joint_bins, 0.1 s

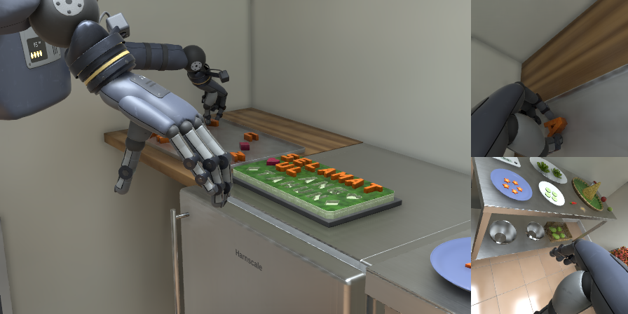R joints -6 104 2 122 75 -49 43, 473 -386 252, 0 0 -100, 100 0 0, 96, tips 15 -12 123, 21 106 124, 4 106 125, -13 107 122, -28 104 102. L joints -39 53 45 75 35 -55 34, 221 802 24, -16 7 -98, -43 -90 1, 14, tips 15 -27 124, 16 -67 125, 7 -44 74, -10 -40 66, -22 -39 60. Torso joints 773. Base. Camera 696 -1068 510, -20 93 -30, 98 21 -2

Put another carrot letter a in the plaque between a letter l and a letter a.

128 128 128 128 128 128 128 255 128 128 128 128 128 128 128 128 128 128 128 128 128 128 128 129 128 127 126 128 129 128 22 128 127 128 128 128 128 128 128 128 128 128 128 128 128 128 128 128 128 128
